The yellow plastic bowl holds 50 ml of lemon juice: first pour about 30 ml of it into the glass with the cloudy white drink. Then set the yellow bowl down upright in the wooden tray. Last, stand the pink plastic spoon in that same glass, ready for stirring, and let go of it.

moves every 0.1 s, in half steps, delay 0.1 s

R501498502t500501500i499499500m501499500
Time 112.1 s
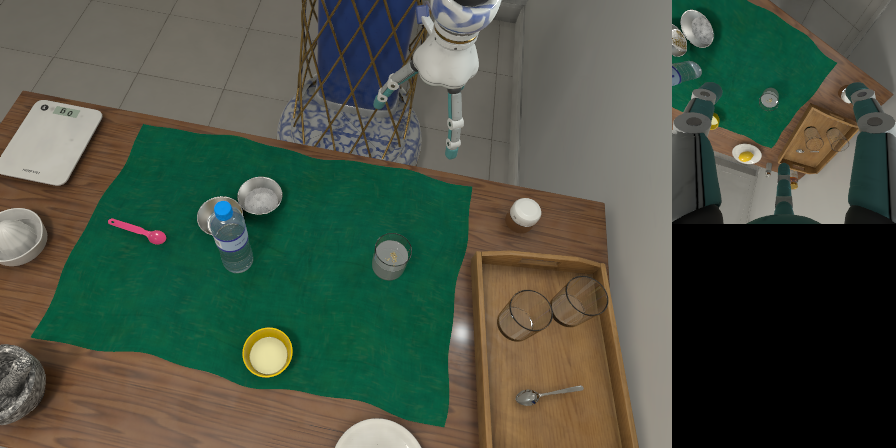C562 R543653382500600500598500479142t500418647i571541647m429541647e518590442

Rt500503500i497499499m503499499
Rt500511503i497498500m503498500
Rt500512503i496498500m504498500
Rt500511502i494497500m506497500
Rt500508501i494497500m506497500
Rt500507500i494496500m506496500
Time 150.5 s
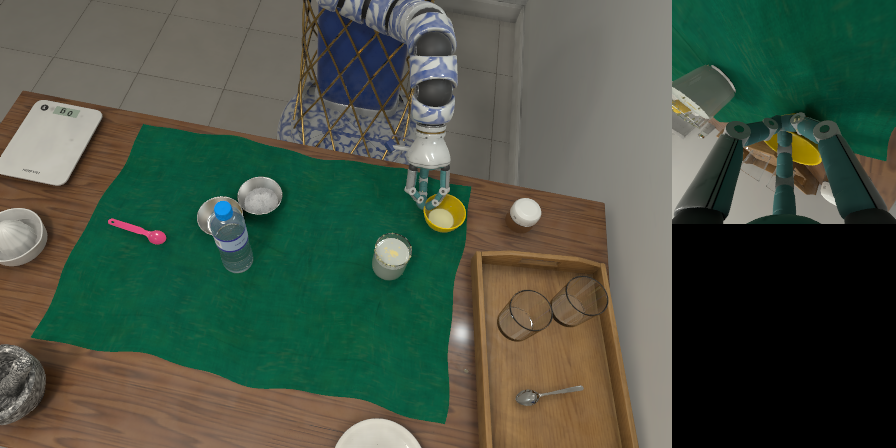C562 R557734388504582442590522538000t500494645i504498643m493505646e555701490

hold
hold
hold
Ri484496490m519484485
R501494502
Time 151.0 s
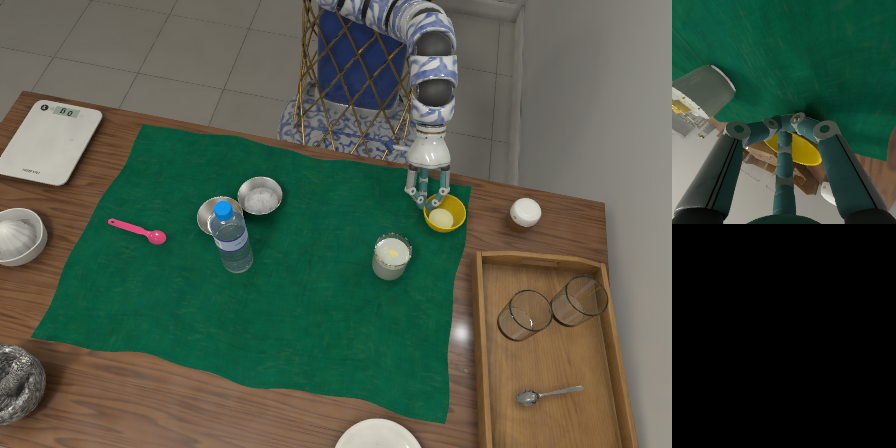C562 R557734388504582442590522538000t500494645i504498643m493505646e555701490

R501478502
R501460502
R500438500
R502426499i484496490
R505422496500498500500
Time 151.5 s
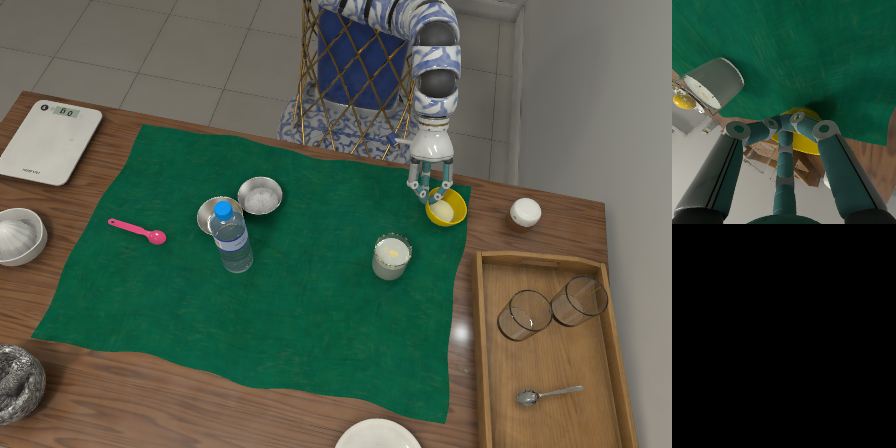C562 R557726387504581442590523538000t500494645i505497643m494506646e557697489

R516428485502492499500m517483486
R532436466502484499500
R549452447502478499500
R558470433502472499500
R568480425502466499500
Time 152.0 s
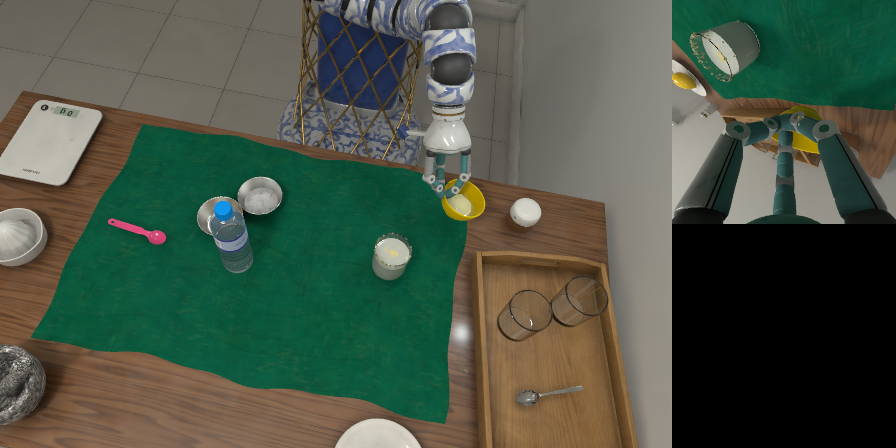C562 R564712381509582444586522546000t500493645i505497643m495505646e557687479

R571486422501464497500
R572490424501464497500e443478400
R567490428501466497500e441474394
R564490431503468497500e436468394
R561492436503470497500e443466395
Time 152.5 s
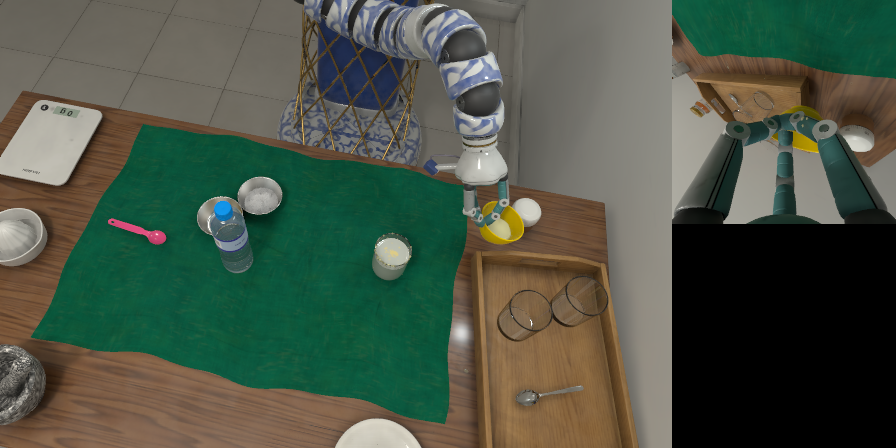C562 R580709363522583450571522567000t500493645i505497643m495505646e547680457

R558494438503470497500e452468396
R556492440500470496500e461464402
R551492442500472496500e469460411
R549490447500476496500e478450420
R541492457501480497500e484444435
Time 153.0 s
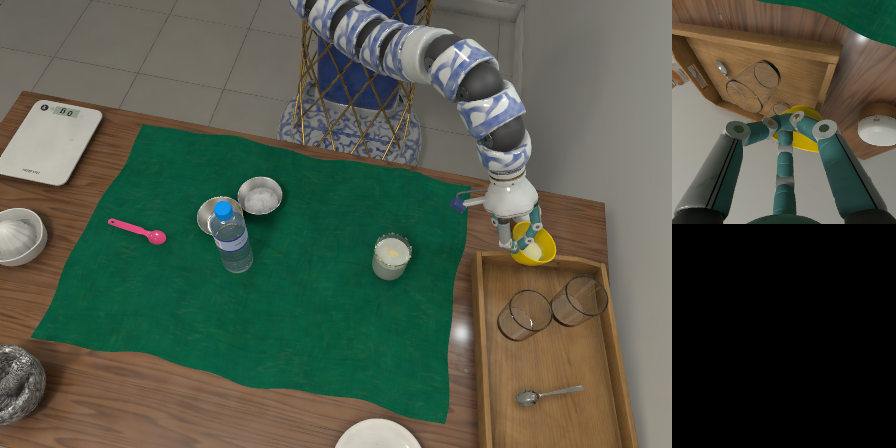C562 R593708349533584458554520582000t500493645i505497643m495505646e537671435

R531492469501486497500e488448451
R517494483
hold
R504498500499498498500
hold
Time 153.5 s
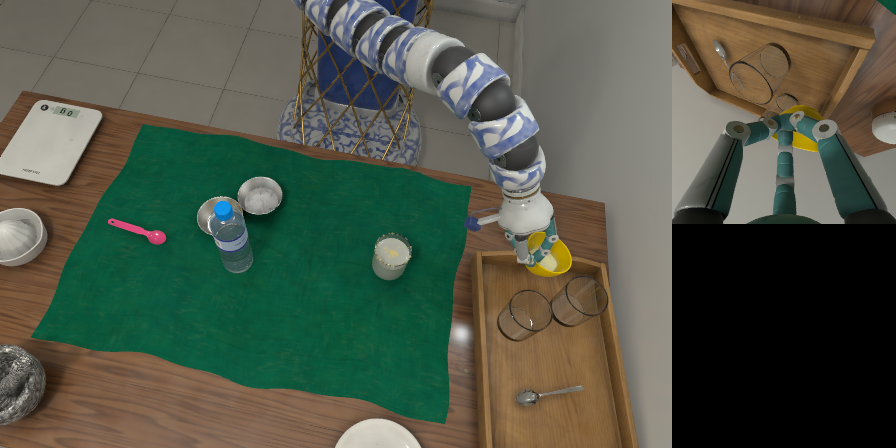C562 R598707343537584461548518586000t500493645i505497643m495505646e535661425

Rm516483486
hold
hold
hold
hold
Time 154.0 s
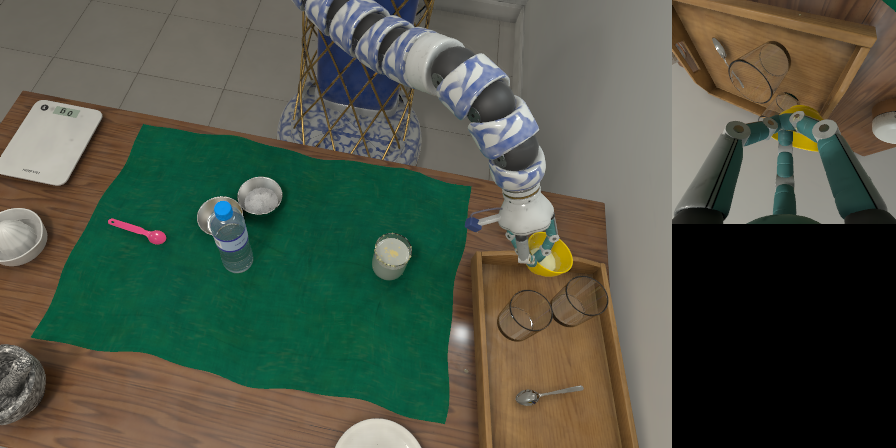C562 R598707343538584461548518586000t500493645i505497643m495505646e535661425

hold
hold
hold
hold
hold
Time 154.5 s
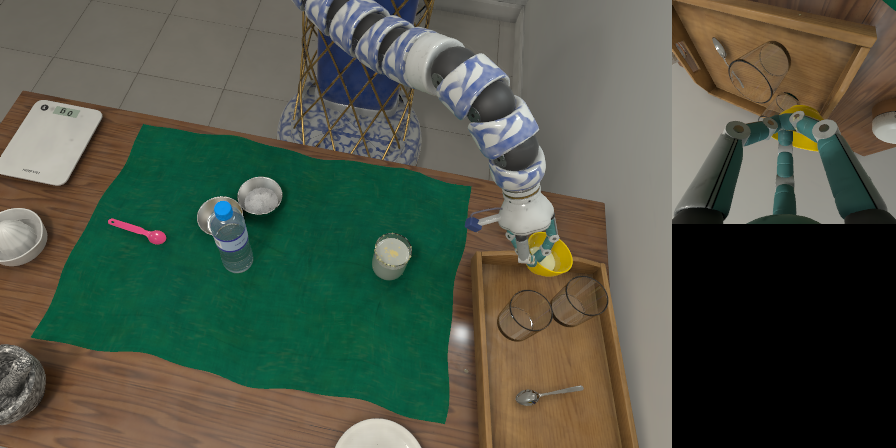C562 R598707343538584461548518586000t500493645i506497643m495505646e535662425

hold
hold
hold
hold
hold
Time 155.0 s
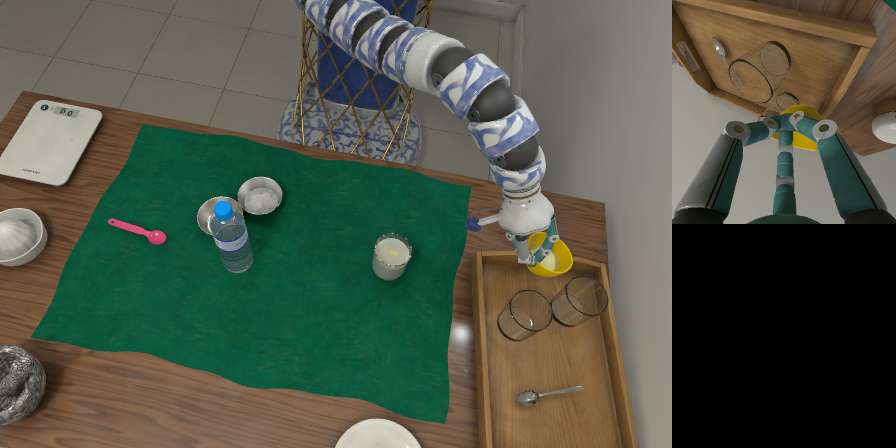C562 R598707343538584461548518586000t500493645i505497643m495505646e535662425

hold
hold
hold
hold
hold
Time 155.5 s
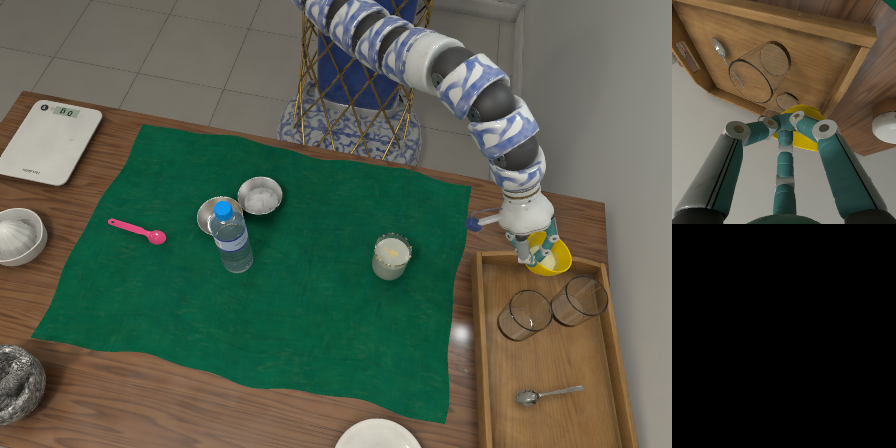C562 R598707343538584461548518586000t500493645i505496643m495505646e535662425

hold
hold
hold
hold
hold
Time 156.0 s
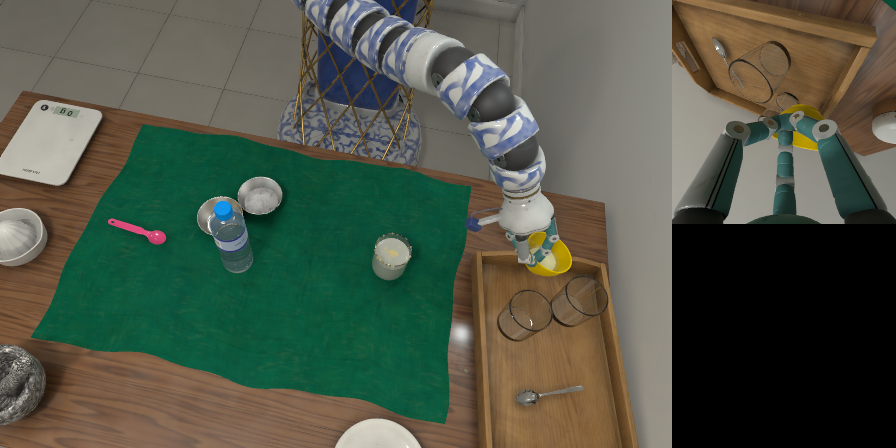C562 R598707343538584461548518586000t500493645i505496643m495505646e535662425

hold
hold
hold
hold
hold
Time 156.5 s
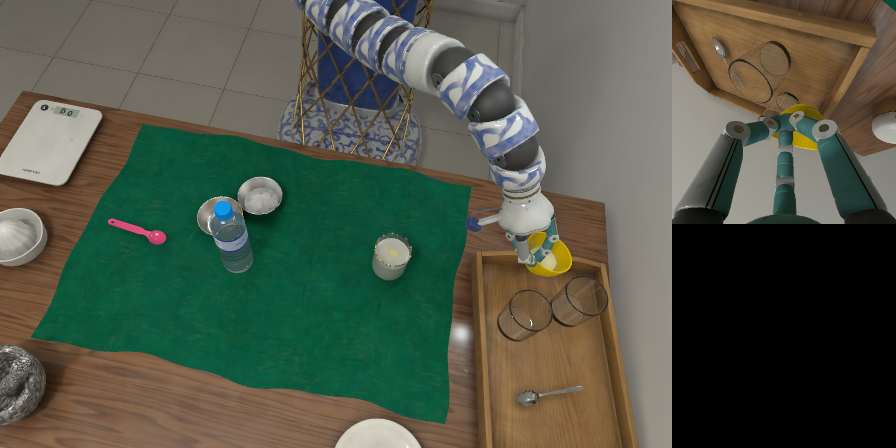C562 R598707343538584461548518586000t500493645i505496643m495505646e535662425

hold
hold
Rm515482486
hold
hold
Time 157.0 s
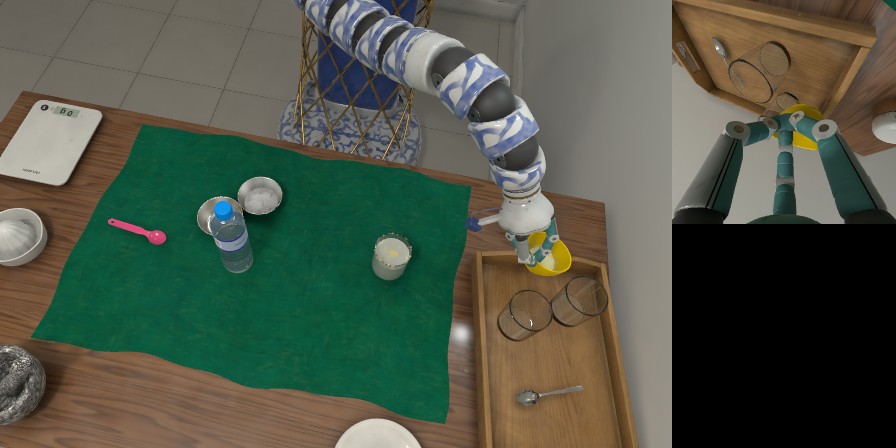C562 R598707343538584461548518586000t500493645i505496643m495505646e535662425

hold
hold
hold
hold
hold
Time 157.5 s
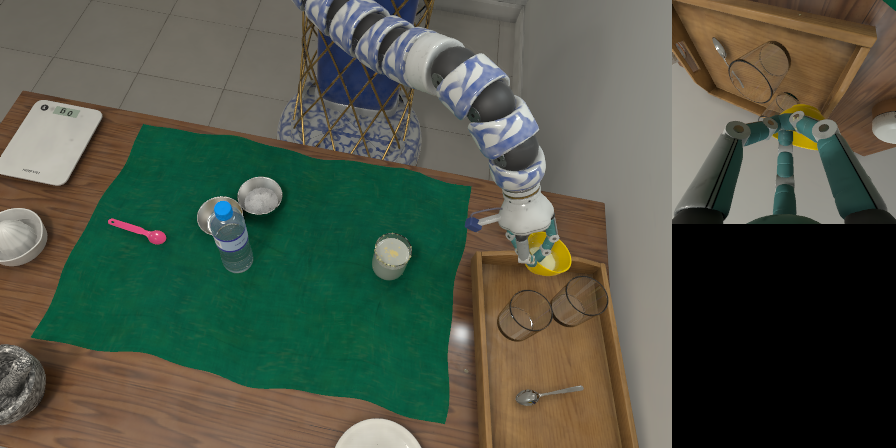C562 R598707343538584461548518586000t500493645i505496643m495505646e535662425

hold
hold
hold
hold
hold
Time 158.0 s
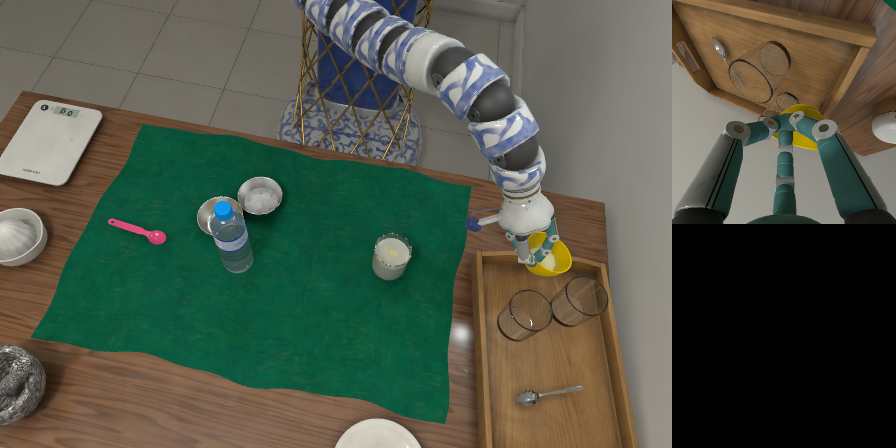C562 R598707343538584461548518586000t500493645i505496643m495505646e535662425

hold
hold
hold
hold
hold
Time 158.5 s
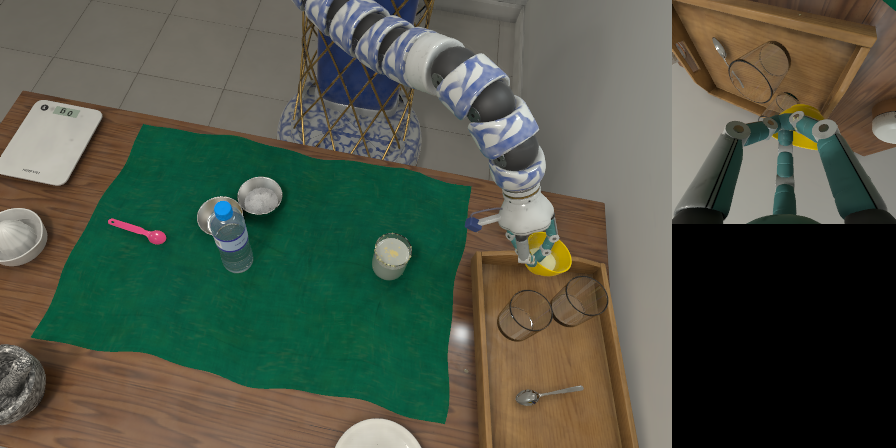C562 R598707343538584461548518586000t500493645i505496643m495505646e535662425

Rt500515491m514482487
hold
Rt500514491m515482486
hold
hold
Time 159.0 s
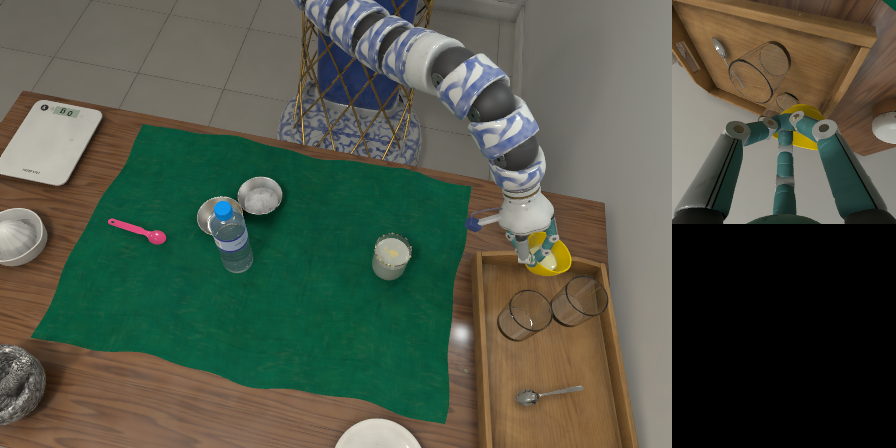C562 R598707343538584461548518586000t500493645i505496643m495505646e535662425

Rt500515491m514482487
Rm515482487
hold
Rm515482486
hold
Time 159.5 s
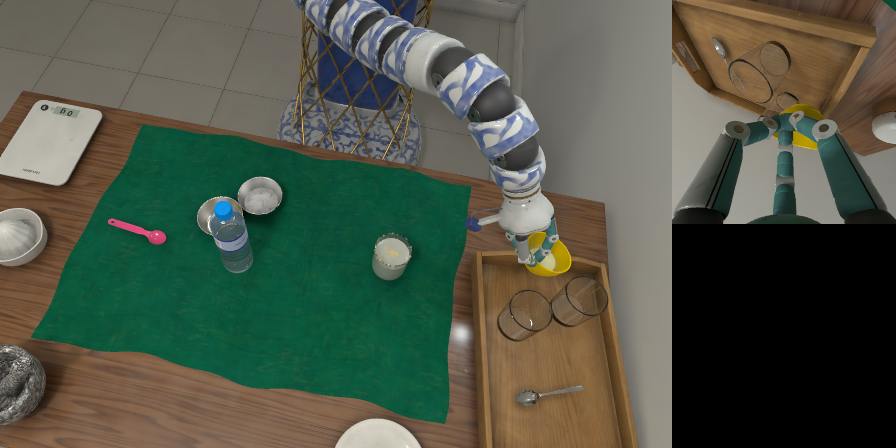C562 R598707343538584461548518586000t500493645i505496643m495505646e535662425

hold
hold
hold
hold
Rm514482486
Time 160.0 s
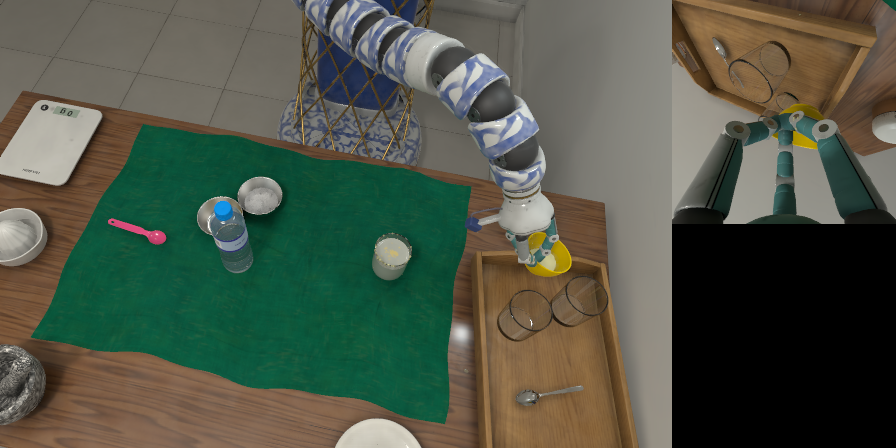C562 R598707343538584461548518586000t500493645i505496643m495505646e535662425

Rm515482486
hold
hold
Ri484498490m514481486
Rm515482486
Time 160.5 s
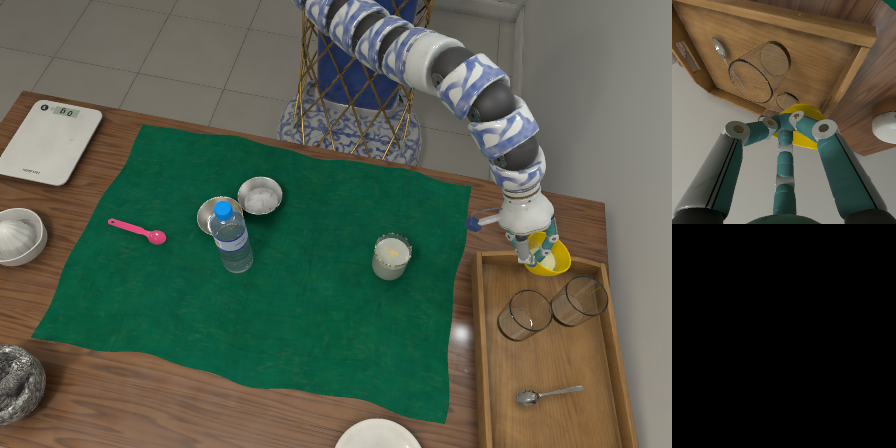C562 R598707343538584461548518586000t500493645i505496643m495505646e535662425

hold
Rm514481486
Rm515482486
Rm514481486
hold
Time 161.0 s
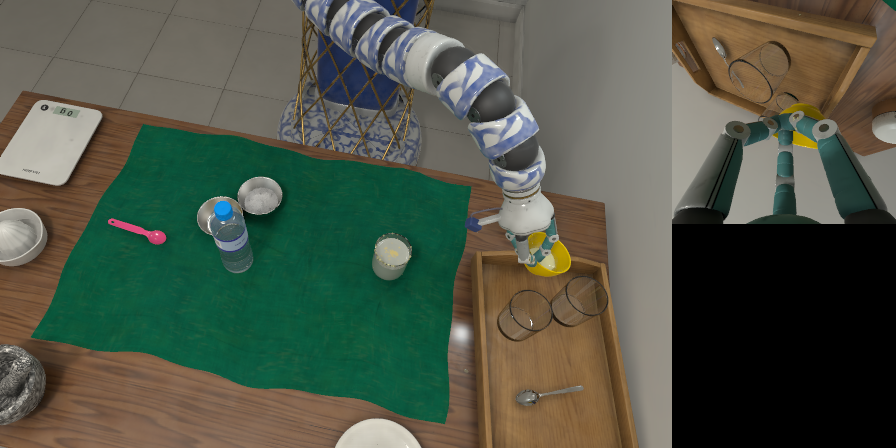C562 R598707343538584461548518586000t500493645i505496643m495505646e535662425

Rm515482486
hold
Rm513481486
Rm515482486
hold
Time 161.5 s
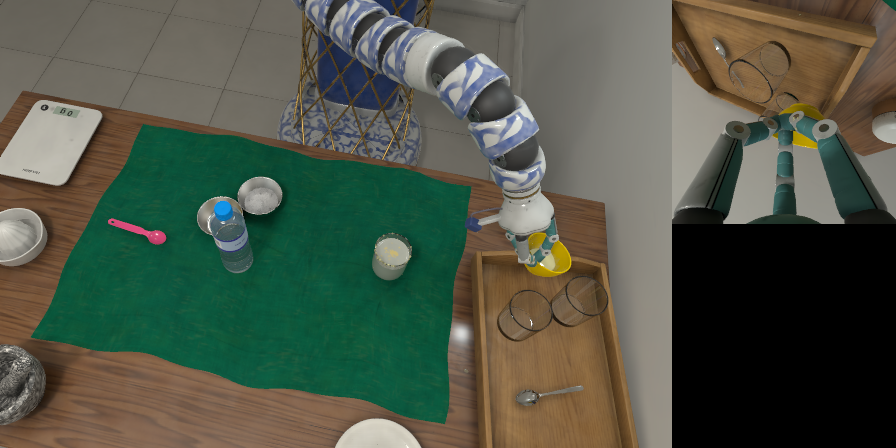C562 R598707343538584461548518586000t500493645i505496643m495505646e535662425

Rm513481486
hold
hold
hold
Rm515482486
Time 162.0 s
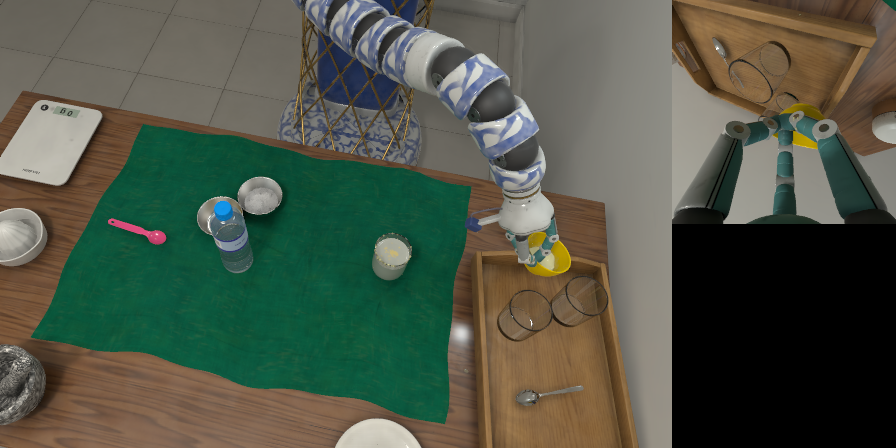C562 R598707343538584461548518586000t500493645i505496643m495505646e535662425

Rm513481487
Rm515482486
R498502501500502496500m513481486
R498506501503504490500m515482486
R497516499507506485500m513481487
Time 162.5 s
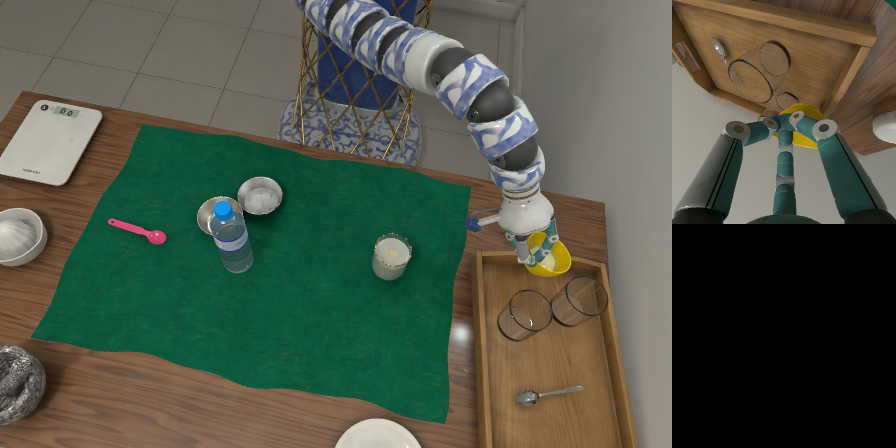C562 R598707343539584461548517586000t500493645i505496643m495505646e534662425

R497524497509506479500m515482486
R496530495512508474500m513481487
R496532495513510472500m515482486
R496532495513510472500
R497530497512510474500
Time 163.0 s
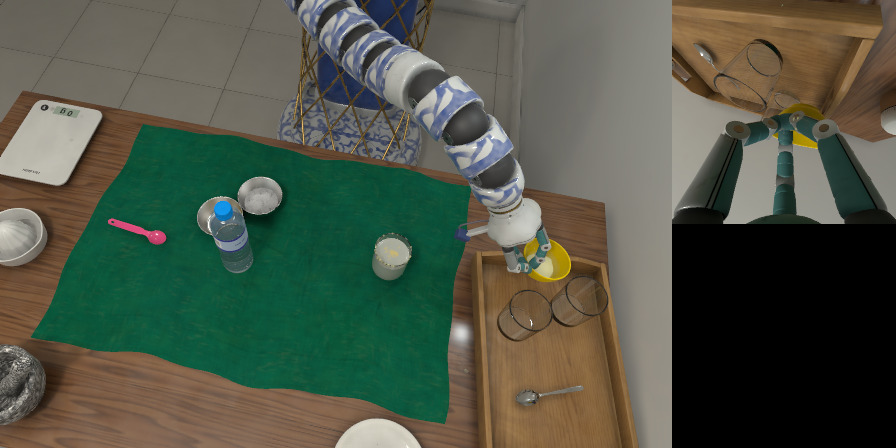C562 R598713342551579465555501583000t500493645i505496643m495505646e528669423

R497522497509508477500
R497516497506506483500
hold
R501504502502502495500
Rm512480487
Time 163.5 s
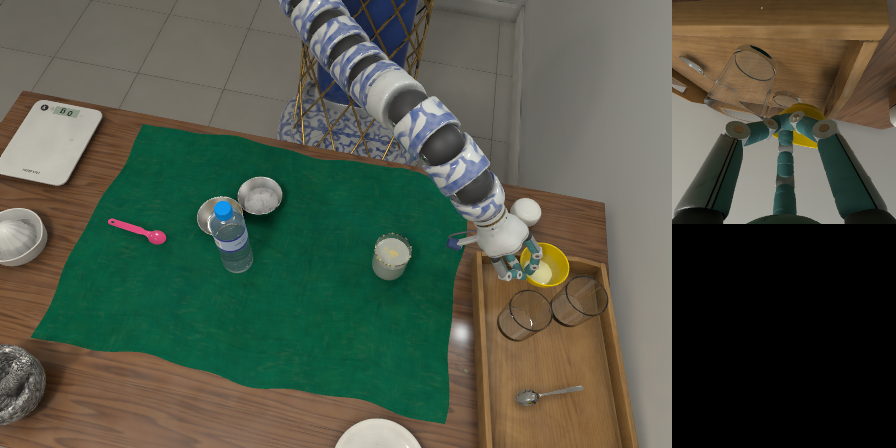C562 R597718341559573467559489580000t500493645i505496643m495505646e523676422

hold
Rm515482486
hold
Rm512480487
Ri484499491
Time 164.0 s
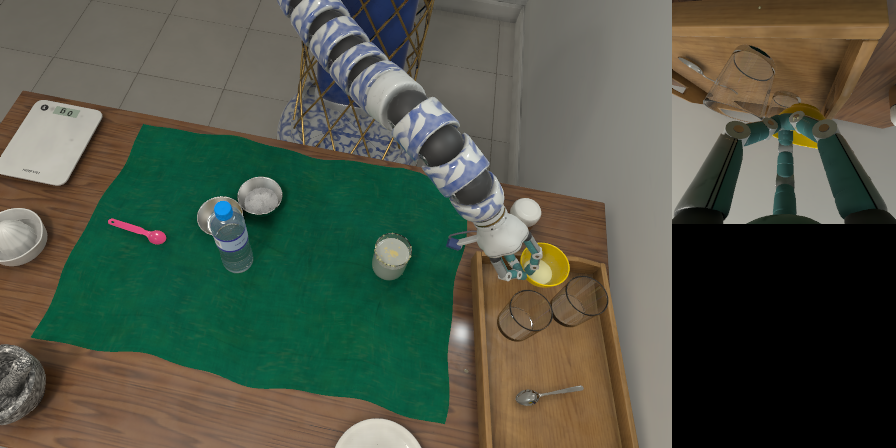C562 R597718342560573467559488580000t500493645i505496643m495505646e522676422

Ri484498490m515482486
hold
hold
R500512500i484499491m512480487
R501528497501498502500
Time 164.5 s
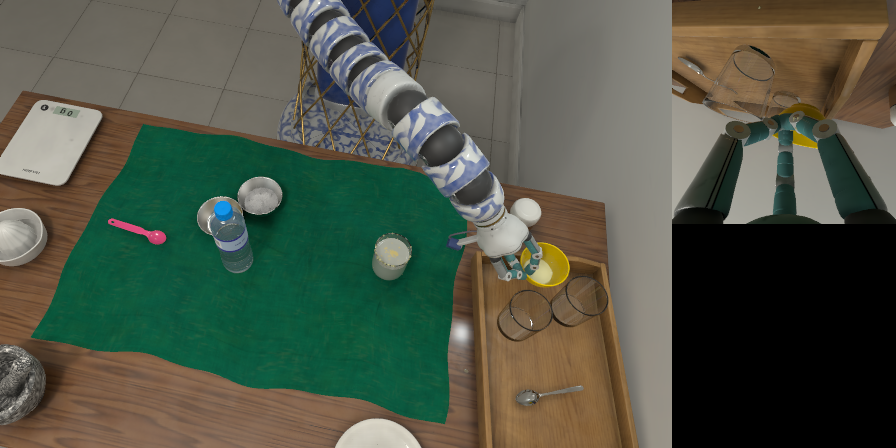C562 R597718342560573467559488580000t500493645i505496643m495505646e522676422

R502540493i484497490m515482486
R503542490i484499491m512480487
R503538490
R502532493
R500528496i484497490m515483486
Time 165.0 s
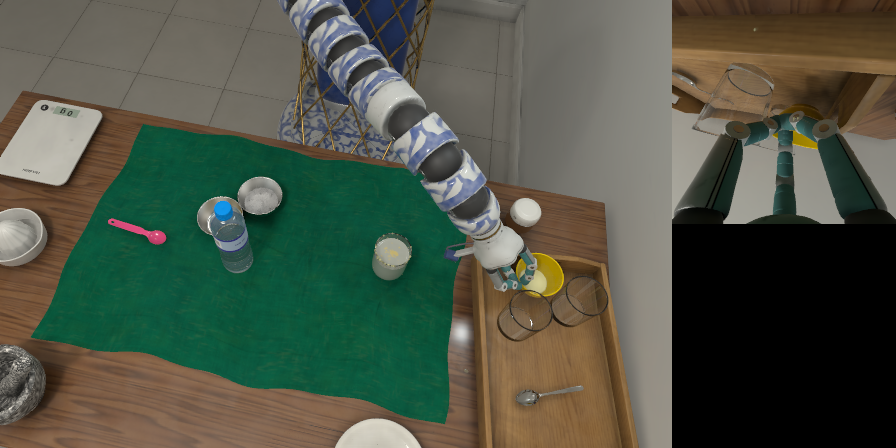C562 R598727340559574468558488580000t500493645i505496643m495505646e522676420

R499524496
R500518500
R498516501m515482486
hold
R498504501i484499491m512479487
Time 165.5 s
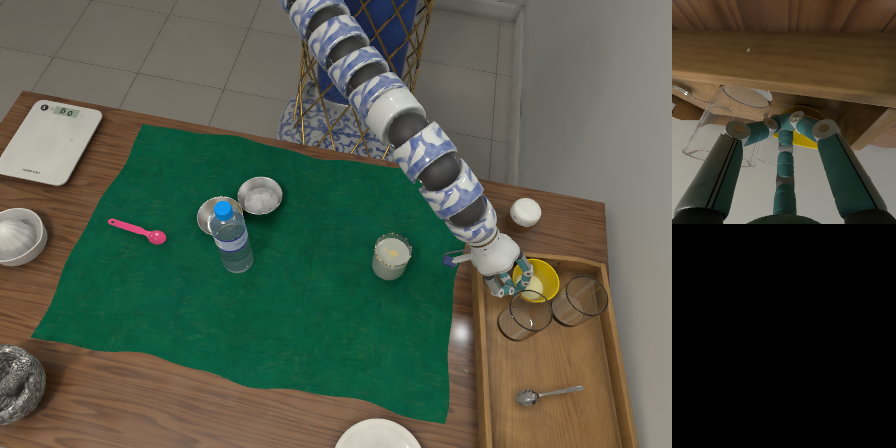C562 R598732339559574468558488580000t500493645i505496643m495505646e522677419

R501502502i484497490m515482486
hold
hold
Ri484499491m512480487
hold
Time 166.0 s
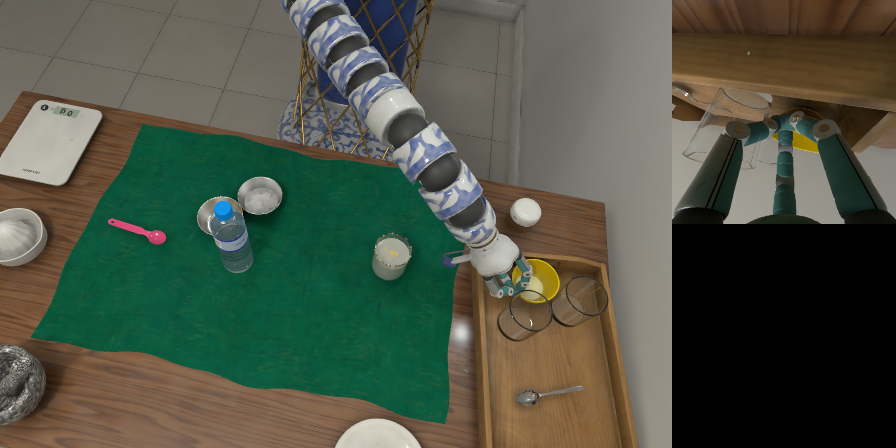C562 R598732339559574468558488580000t500493645i505496643m495505646e522677419

hold
hold
Ri484497490m515483486
hold
Ri485498491m512480487
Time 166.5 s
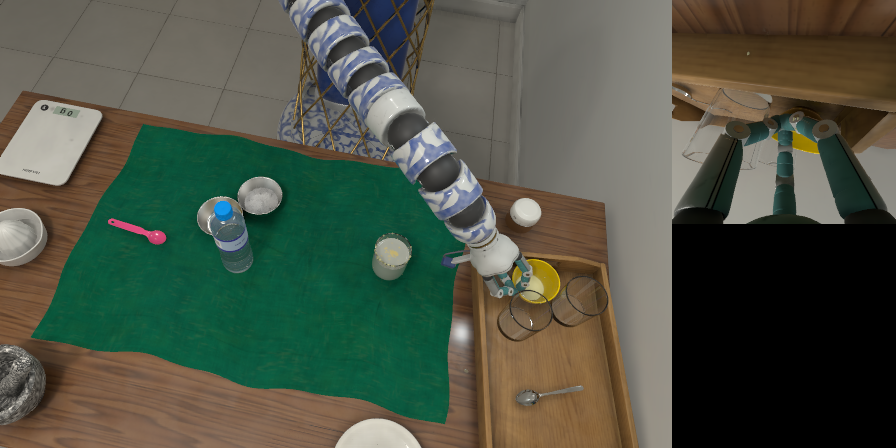C562 R598732339559574468558488580000t500493645i505496643m495505646e522677419

hold
hold
hold
Rt500509495i491499495m508488493
Rt500501499i499500499m502498499
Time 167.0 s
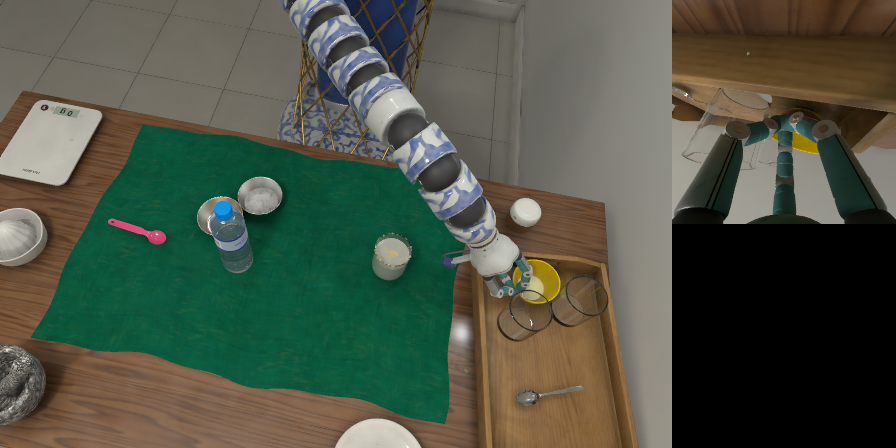C562 R598732339559574468558488580000t500493645i505497643m494505647e522677419

Rt500499500i501501500m499501500
Rt500497500i503502500m497502500
Rt500492500i507506501m491504499
Rt500491500i509509502m488505499
Ri508509503m491503500
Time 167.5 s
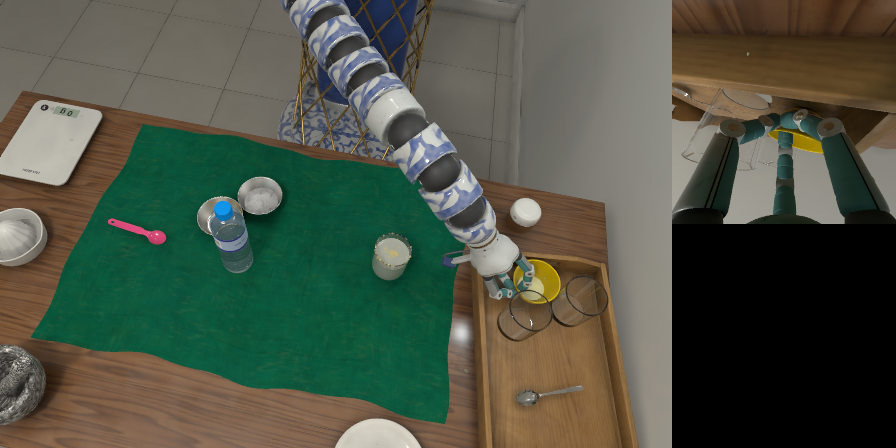C562 R598732339559574468558488580009t500487646i510500643m489508646e522677419

Rt500496501i505507503
Rt500498501i503505502m499500501
hold
Rt500499500
hold
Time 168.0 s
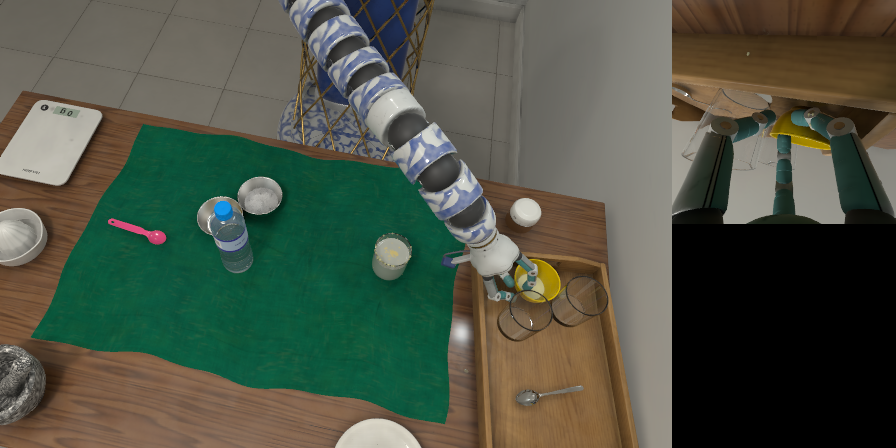C562 R598732339559574468558488580024t500481647i517509646m482511647e522677419

hold
hold
R493492503
R485484506
R477476507
